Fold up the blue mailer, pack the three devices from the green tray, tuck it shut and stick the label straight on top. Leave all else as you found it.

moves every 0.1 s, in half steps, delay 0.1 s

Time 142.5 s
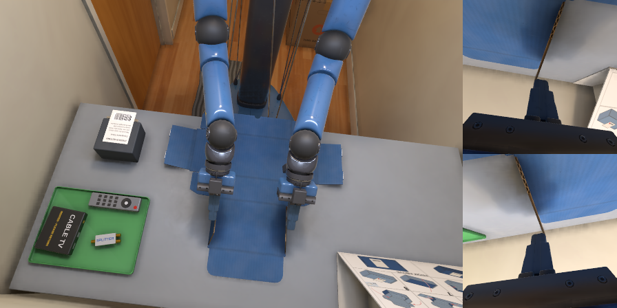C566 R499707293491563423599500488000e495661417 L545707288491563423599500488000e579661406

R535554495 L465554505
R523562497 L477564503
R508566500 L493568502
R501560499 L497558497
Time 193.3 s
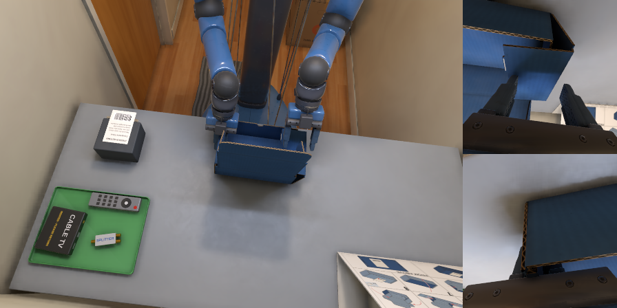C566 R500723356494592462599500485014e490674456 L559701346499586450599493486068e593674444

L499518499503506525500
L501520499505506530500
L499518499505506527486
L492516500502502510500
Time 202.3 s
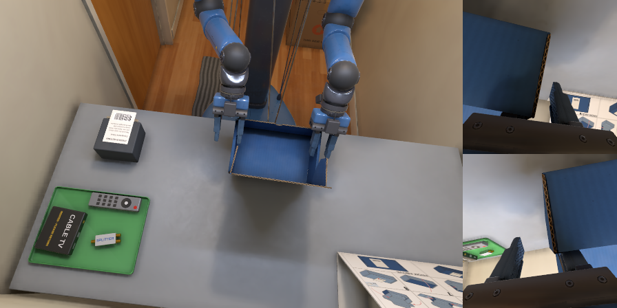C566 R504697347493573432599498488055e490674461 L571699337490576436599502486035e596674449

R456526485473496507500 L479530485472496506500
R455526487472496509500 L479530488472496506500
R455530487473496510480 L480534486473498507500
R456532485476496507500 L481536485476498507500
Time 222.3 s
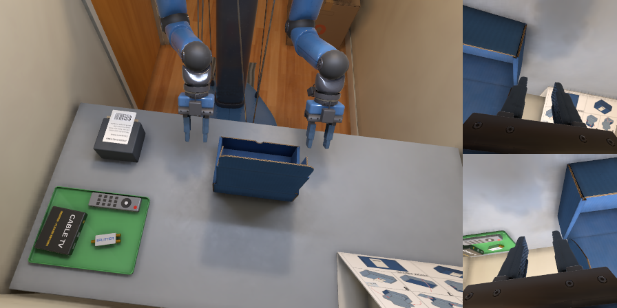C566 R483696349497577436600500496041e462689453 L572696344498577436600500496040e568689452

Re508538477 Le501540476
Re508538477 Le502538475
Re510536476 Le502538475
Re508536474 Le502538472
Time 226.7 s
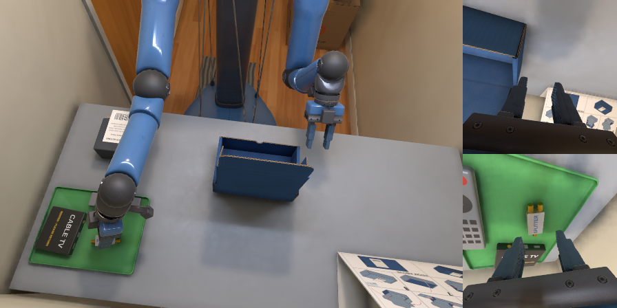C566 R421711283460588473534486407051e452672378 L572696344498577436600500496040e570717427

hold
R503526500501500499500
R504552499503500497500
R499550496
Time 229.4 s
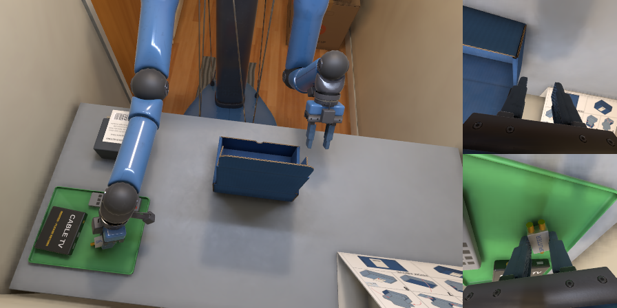C566 R420721282461588474533487407030e452670376 L572696344498577436600500496040e570717427

hold
R500478500
R500456500
R500438500
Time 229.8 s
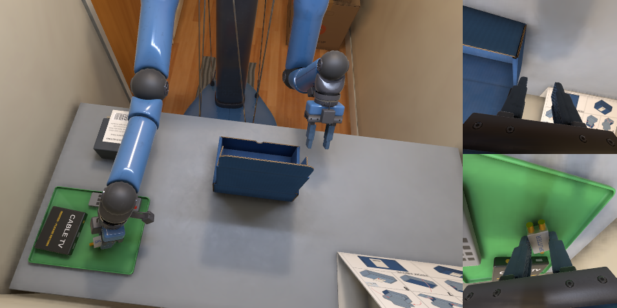C566 R420717282461588474533487407030e452670376 L572696344498577436600500496040e570717427

R501434501
R501458501
R499488501
R499500501
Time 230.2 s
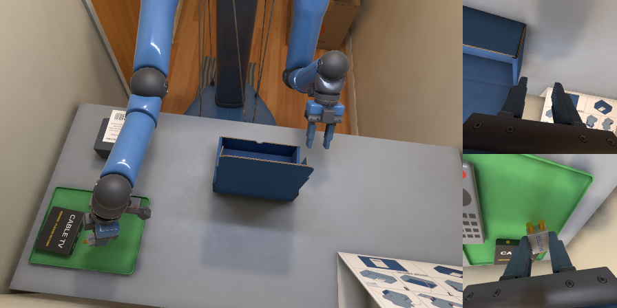C566 R420708282461588474533487407030e452668376 L572696344498577436600500496040e570717427

hold
R501492501
R504458504487500502500
R510426513477498503500
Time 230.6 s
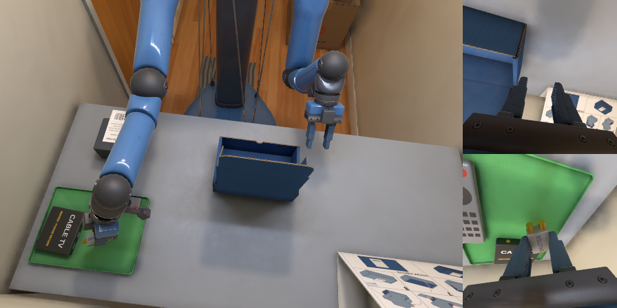C566 R421704282461587471533484407030e452671377 L572696344498577436600500496040e570717427

R527438538486490503500 L500498503
R546466564497478503500
R558488578504474504500
R561500581506474506500
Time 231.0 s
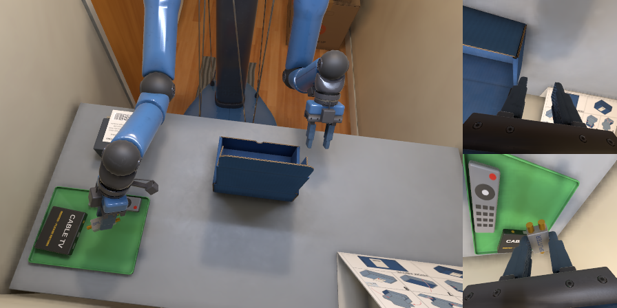C566 R430695294464584460546479414030e456686386 L572696344498577436600500496040e570717427

R562502580504474504500
R561502581503474503500
R561502581501474504500
R561504581501474504500
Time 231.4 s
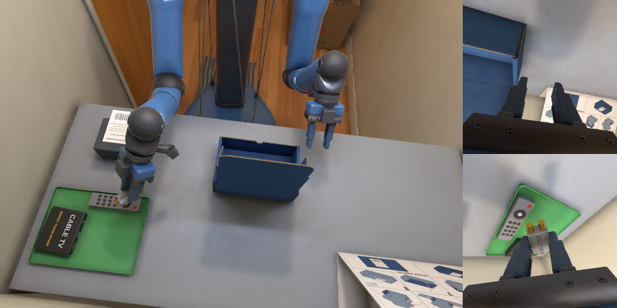C566 R444695312469584454564482425030e461699398 L572696344498577436600500496040e570717427

R562504582497476506500
R562502582493476507500
R561502581489474509500
R562502580489474509500
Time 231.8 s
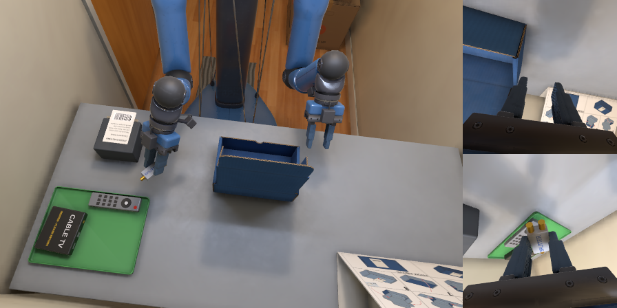C566 R457696330475579445578483440030e466710414 L572696344498577436600500496040e570717427

R562502580490476510500
R562502580493476510500
R568502574496474510500
R576502562497472511500
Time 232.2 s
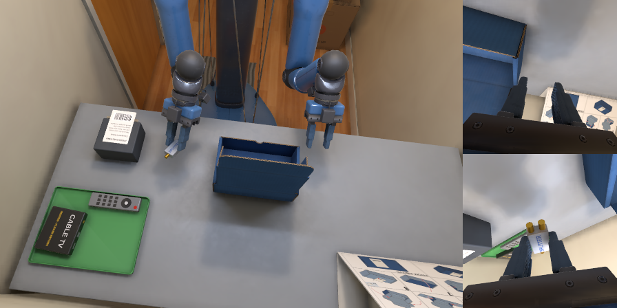C566 R472696347480574436589486457030e469717430 L572696344498577436600500496040e570717427

R587502534500474511500
R596502504504474510500
R600502486507474510500
R600502480507476510500
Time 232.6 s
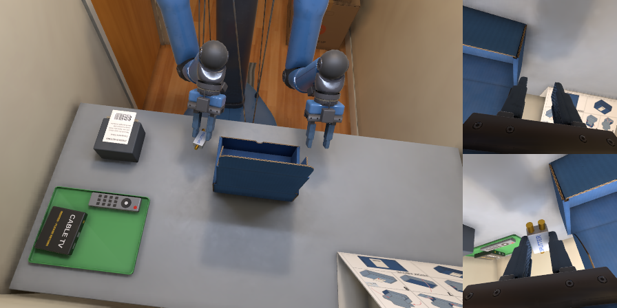C566 R495697349488574434597496477030e476716431 L572696344498577436600500496040e570717427

R590514473511480505500
R577530463520482503500
R554552455527488498500
R532568453531496497500
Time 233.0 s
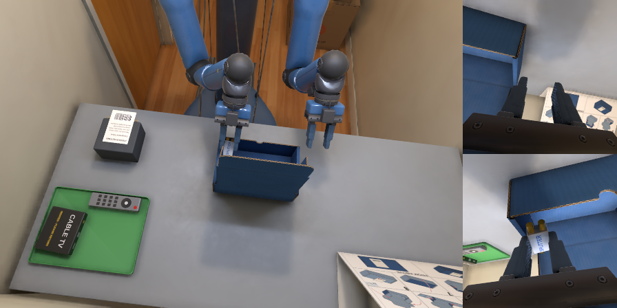C566 R510706341493584447599500487030e483711422 L572696345498577436600500496040e570717427

R512562467528500497500
R503546486524500495500
R500538494521500495500
R500536497517500497500
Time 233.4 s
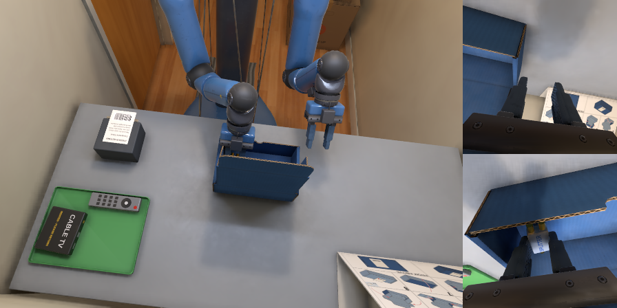C566 R511716337495593463599500487030e483708416 L572696344498577436600500496040e570717427

R500534497510500498500
R499530499504500499514
R499520501501500499510
R499506501500500500500
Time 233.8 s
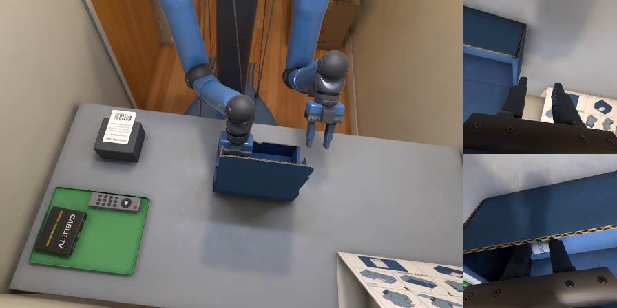C566 R511721337496594466599499487030e482709417 L572696344498577436600500496040e570717427

hold
R501500499
hold
hold
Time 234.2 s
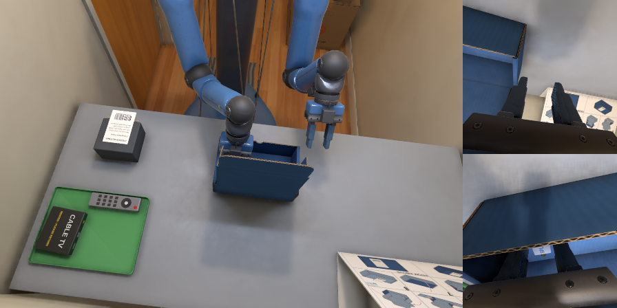C566 R511722337496594466599500487040e482709417 L572696344498577436600500496040e570717427

hold
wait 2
R499458504484500502500
R499416510469500503500
R492408526465500505500
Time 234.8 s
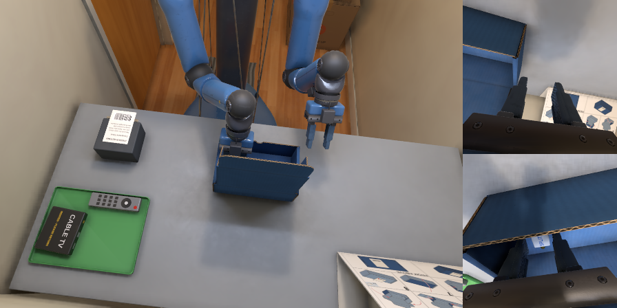C566 R511710338494588452599499487040e483709419 L572696344498577436600500496040e570717427

R481416540465500505500
R465432544469496509500
R450452540478490512500
R434474531488480516500
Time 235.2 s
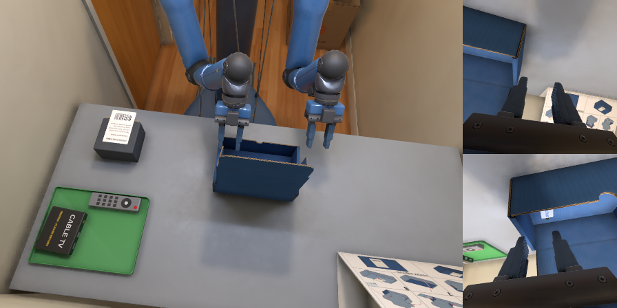C566 R502697348492576435600504493040e480714427 L572696345498577436600500496040e570717427

R424490521495474520500
R420498517499472521500
R420500514500472523500
R421500510503472523500
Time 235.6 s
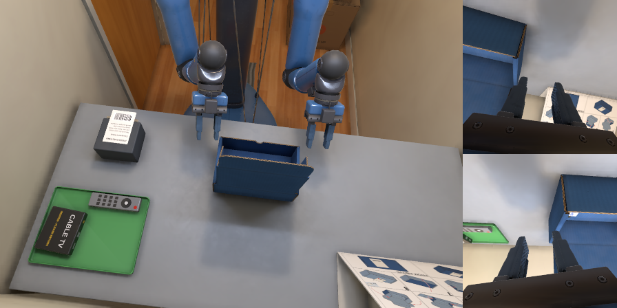C566 R486696351494574433598518512040e471717433 L572696344498577436600500496040e570717427

R424500501505472521518
R429500484505472521500
R433500466505472521500
R437500453506472520500
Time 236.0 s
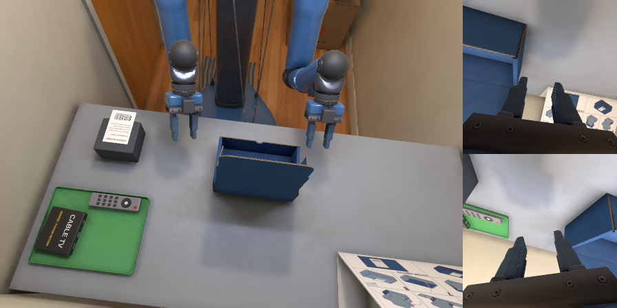C566 R468697346498576436586534537058e465717431 L572696345498577436600500496040e570717427

R440500447507472521500
R441498446509472520500
R440498444507470518500
R438498446507470518500
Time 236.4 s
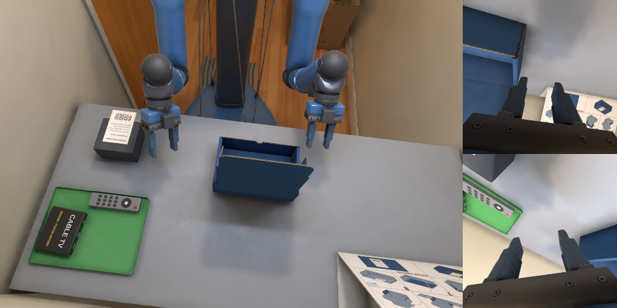C566 R456697336500580440572541555058e459713420 L572696344498577436600500496040e570717427

R440500447509470517500
R441500446509470517500
R440498444507470515500
R440498444509470514500
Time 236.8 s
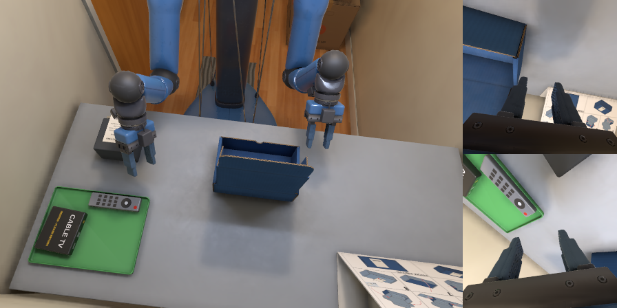C566 R443697323504584446551545573058e451706408 L572696344498577436600500496040e570717427

R441498446510468515500
R441498446510468515500
R441500446507468513500
R447508451504470513500
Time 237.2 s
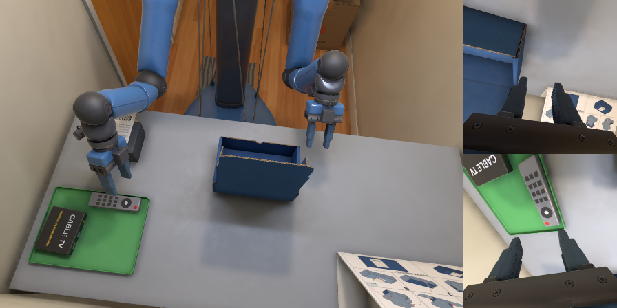C566 R429697311507589454526542587058e442696397 L572696344498577436600500496040e570717427

R457518461504472513500
R471530475514482505500
R483540486527496498500
R493550496534500497500
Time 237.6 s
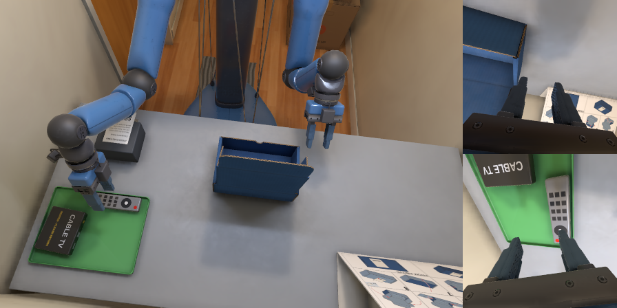C566 R422705305511595470513529595058e438687390 L572696345498577436600500496040e570717427

R499552501534500497500
R499532501521500498500
R500508500
hold
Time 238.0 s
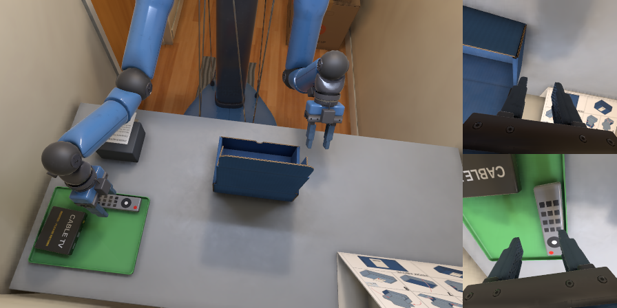C566 R421711305512598483512515598058e437681386 L572696344498577436600500496040e570717427

hold
hold
hold
R500524514506500500500
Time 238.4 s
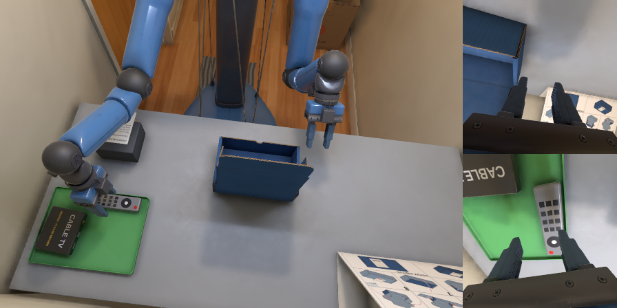C566 R422711305512598483512516598058e437682386 L572696344498577436600500496040e570717427

R500546525513500498500
R502546518510500498500
R504534504506500500500
R503520486
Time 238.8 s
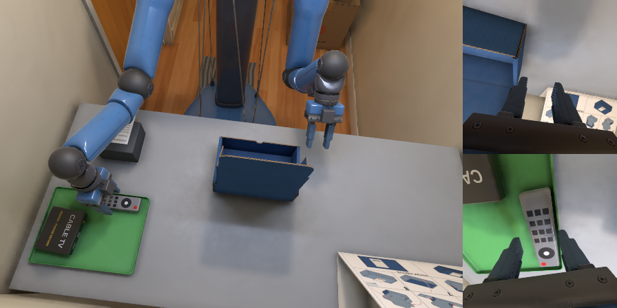C566 R422720308513599490512509599058e438684388 L572696344498577436600500496040e570717427

R498508473
R498508482
R500512494
R500508500
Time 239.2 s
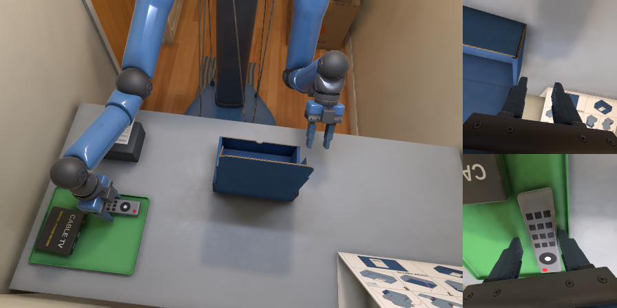C566 R422723305513599490512508599058e438680385 L572696344498577436600500496040e570717427

R500502500
hold
R500500500500500500476
hold
R500498500
hold
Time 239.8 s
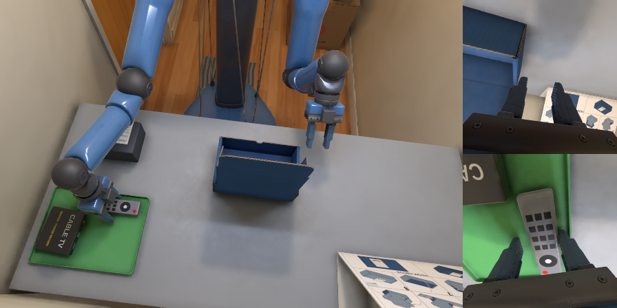C566 R422723305513599490512508599047e438681385 L572696344498577436600500496040e570717427

hold
hold
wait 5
R500498503
hold
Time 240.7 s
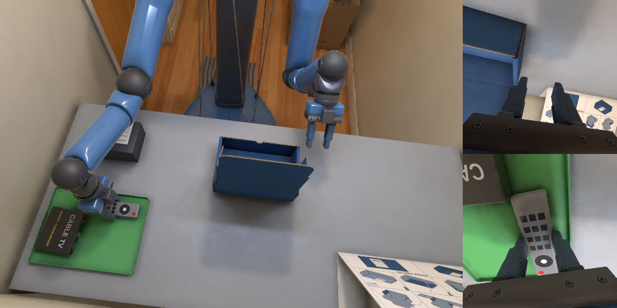C566 R422723305513599490512508599042e438681385 L572696344498577436600500496040e570717427

hold
R500498500
R500494500
R500478500
R500462500497500500500
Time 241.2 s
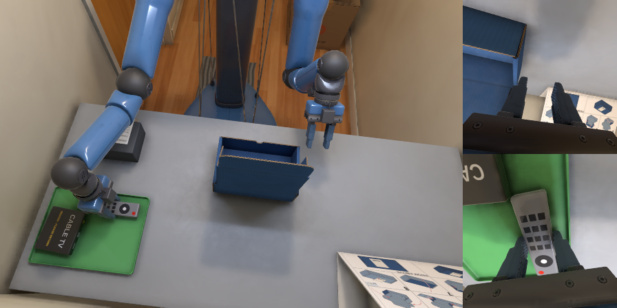C566 R422721305513599490512509599042e438680385 L572696344498577436600500496040e570717427

R500454500492500500500
R500454500484500502500
R500456503480500503500
R500460503477500503500
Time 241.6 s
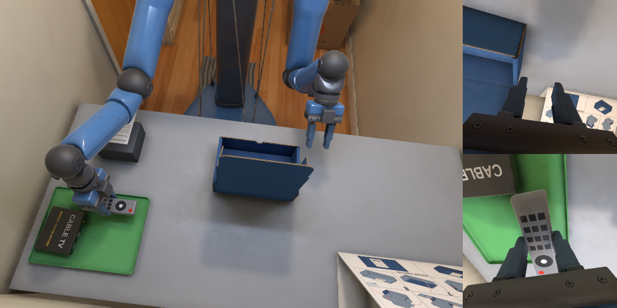C566 R422710305511597477512522597042e438684388 L572696344498577436600500496040e570717427

R500476500484500502500
hold
hold
hold
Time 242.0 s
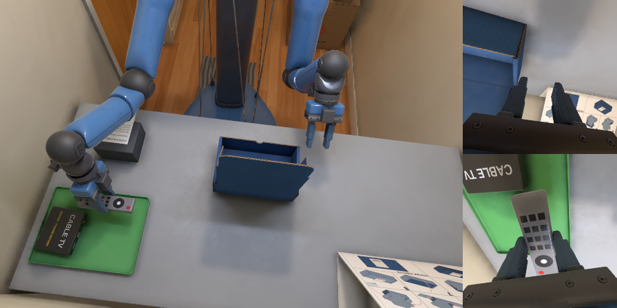C566 R422708305510596473512526596042e438686389 L572696344498577436600500496040e570717427

hold
R503462503484500502500
R509430508469500503500
R526438528470500505500
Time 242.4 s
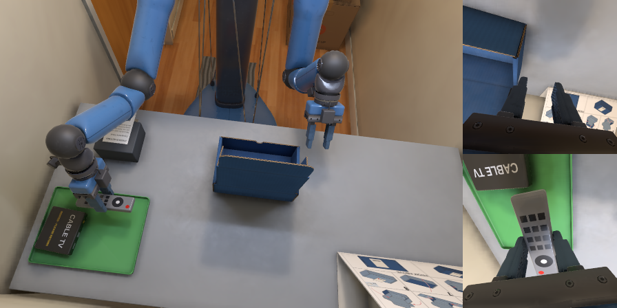C566 R423699306508591459512540591042e439689392 L572696344498577436600500496040e570717427

R547460546477500503500
R565482557482500502500
R573498565486500500500
R577502570489500500500
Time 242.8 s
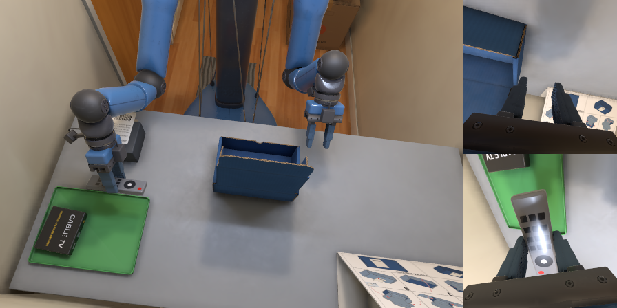C566 R438695319506584446511553584042e446702403 L572696344498577436600500496040e570717427

R576502571489498500500
R575504570487498502500
R575504570487500502500
R577504570490500499500
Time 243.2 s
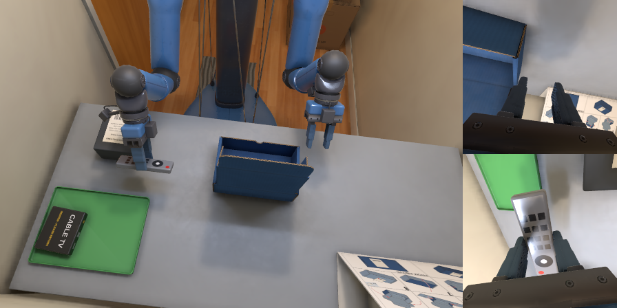C566 R452695333505579439510560579042e455712417 L572696344498577436600500496040e570717427

R577504570493500499500
R576504568494500500500
R577504567496500501500
R584504554
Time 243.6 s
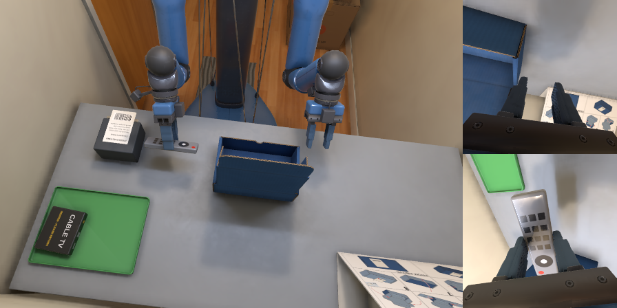C566 R469696348505576435510565576042e463717431 L572696344498577436600500496040e570717427

R593502537
R598502511
R600500491
R602500484503500497500
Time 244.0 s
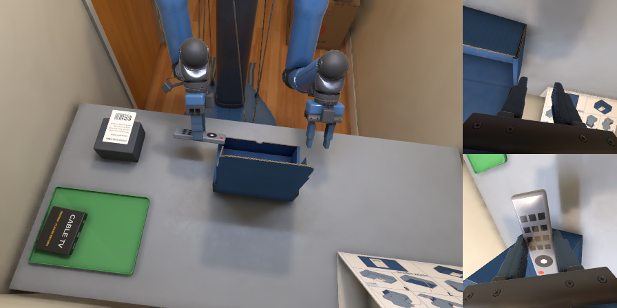C566 R494696350505576435510564576042e471717432 L572696344498577436600500496040e570717427

R602500484504500499500
R602500484507498498500
R602498484507498498500
R599498484508500497500
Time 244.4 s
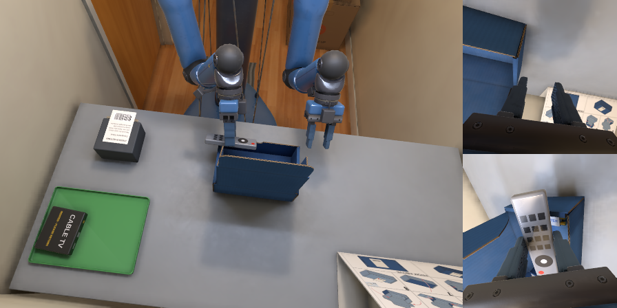C566 R516696346505579439511560579042e483712425 L572696344498577436600500496040e570717427

R597502483511500497500
R583520472517498497500
R566536464525498497500
R539542465527500495500
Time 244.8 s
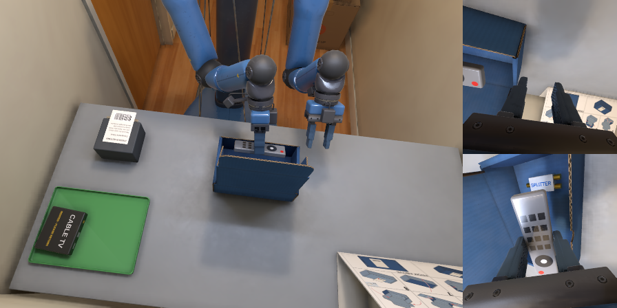C566 R532701341506586450511549586042e493705416 L572696345498577436600500496040e570717427

R517540471525500494500
R507538476524500495500
R505536480523500497500
R504538487524500495500
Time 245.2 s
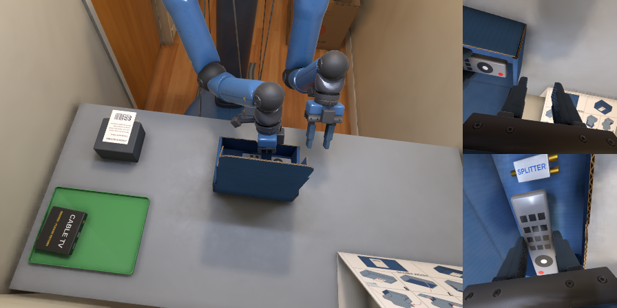C566 R536711335510595469513529595042e493700409 L572696344498577436600500496040e570717427

R500538492527500495500
R498536493528500497500
R499536496525500497500
R500534497516500498500
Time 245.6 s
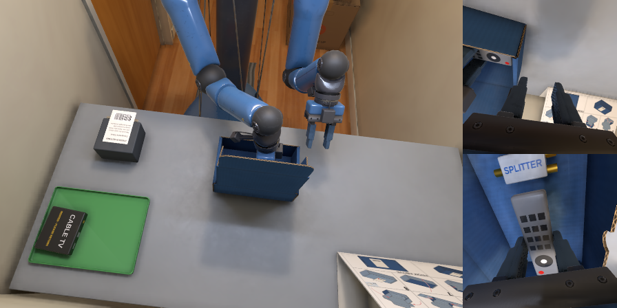C566 R536720333512599489514510599042e492696403 L572696344498577436600500496040e570717427

R500530500504500499514
R500516500500500500512
R499504501500500500500
hold
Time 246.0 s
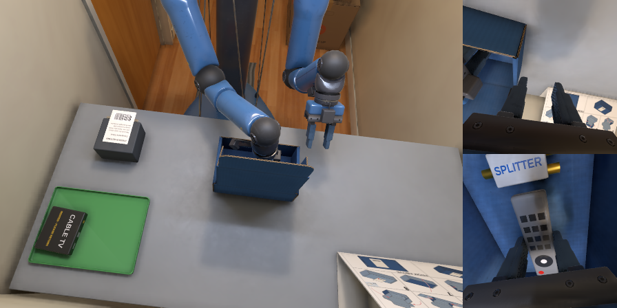C566 R536723333512599490514509599042e492696403 L572696344498577436600500496040e570717427

hold
hold
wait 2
R500480503490500502500
R501460504482500502500
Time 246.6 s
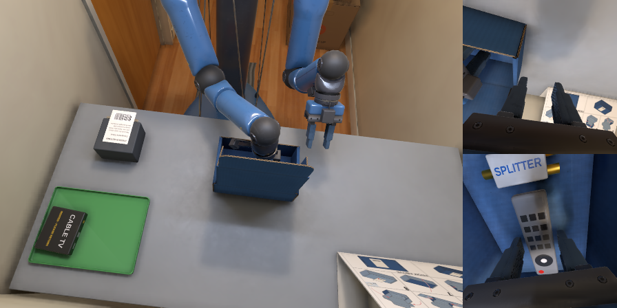C566 R535721333512598487514512598054e492697404 L572696344498577436600500496040e570717427

R500454506479500502500
R500454506477500503460
R497458509477500503460
R495462514477500503460
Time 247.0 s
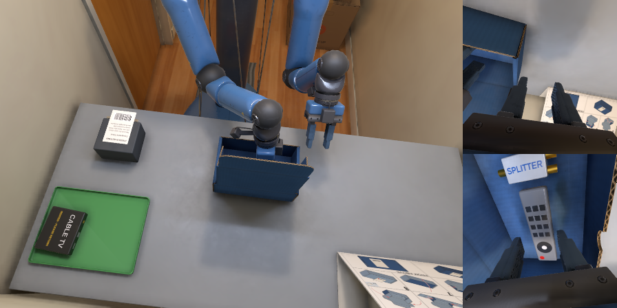C566 R535711335510595470513529595054e493700408 L572696344498577436600500496040e570717427

R493460516475500503500
R492458520473500505500
R485448533470500505460
R481444543469500503473
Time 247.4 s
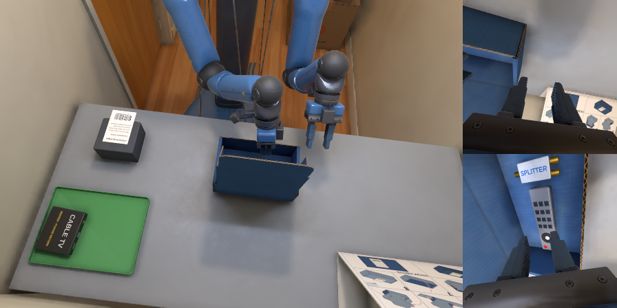C566 R533701340507587451512548587014e493704416 L572696344498577436600500496040e570717427

R486464529480500503500
R494488509
hold
hold
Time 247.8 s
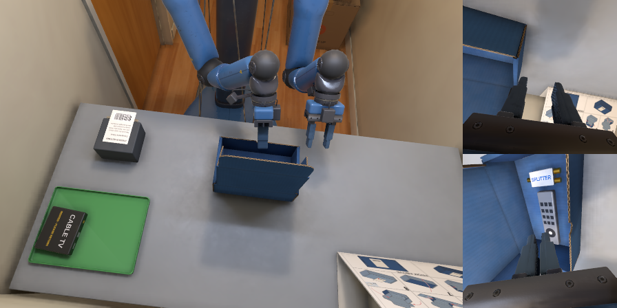C566 R531696344506582443511556582000e493706419 L572696345498577436600500496040e570717427

R500500500
hold
hold
hold
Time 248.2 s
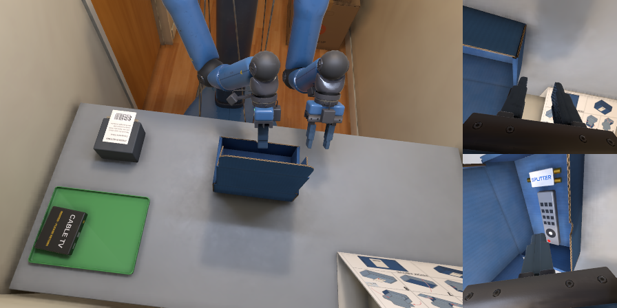C566 R531696344506582443511556582000e493706419 L572696345498577436600500496040e570717427

hold
hold
B500499499
B499491490
B498477475
